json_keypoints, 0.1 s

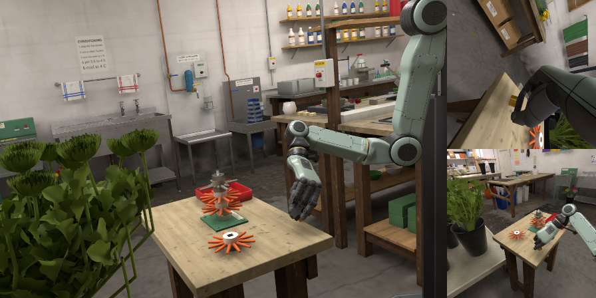R 519 -118 63, 46 -4 -89, 15 99 3, 28, tips 19 23 149, 20 88 150, 8 53 77, -14 50 68. Camera 1179 721 508, -45 -87 -21, -87 48 -12
{"arm": {"points": [464.4, -112.8, 169.9, 515.6, -141.6, 62.5, 522.8, -93.8, 64.0], "thumb": [19.4, 22.6, 148.8], "index": [19.7, 87.6, 149.9], "middle": [8.3, 52.6, 77.0], "ring": [-13.6, 50.4, 68.0]}}

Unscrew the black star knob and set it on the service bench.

{"arm": {"points": [452.5, -135.2, 160.2, 520.9, -159.8, 63.3, 525.8, -126.5, 64.2], "thumb": [20.5, 42.3, 145.4], "index": [21.5, 69.2, 146.5], "middle": [8.3, 54.1, 76.2], "ring": [-13.6, 51.9, 66.9]}}
